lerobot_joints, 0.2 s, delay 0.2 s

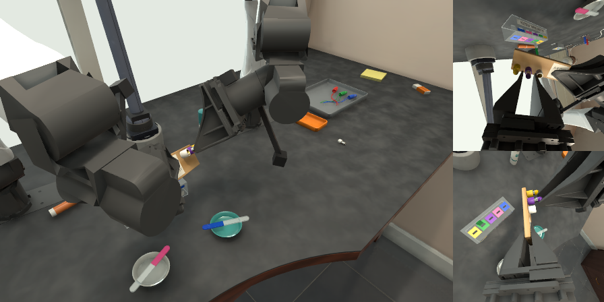R joints 27 15 99 64 45 49, 274 -27 143, -30 64 -71, 44 75 49, 8. L joints 30 2 111 68 30 -117, 250 42 137, -44 -75 -50, 67 -64 38, 21. Camera 623 -146 447, -66 43 -61, 54 84 0
{"right_j1.pos": 27.5, "right_j2.pos": 15.0, "right_j3.pos": 98.9, "right_j4.pos": 63.5, "right_j5.pos": 45.2, "right_j6.pos": 49.3, "right_grip.pos": 11, "left_j1.pos": 30.0, "left_j2.pos": 1.5, "left_j3.pos": 111.2, "left_j4.pos": 68.1, "left_j5.pos": 29.8, "left_j6.pos": -116.6, "left_grip.pos": 27}

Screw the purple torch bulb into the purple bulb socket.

{"right_j1.pos": 27.5, "right_j2.pos": 15.0, "right_j3.pos": 98.9, "right_j4.pos": 63.5, "right_j5.pos": 45.2, "right_j6.pos": 49.3, "right_grip.pos": 0, "left_j1.pos": 30.1, "left_j2.pos": 2.8, "left_j3.pos": 109.3, "left_j4.pos": 68.1, "left_j5.pos": 29.8, "left_j6.pos": -105.9, "left_grip.pos": 28}
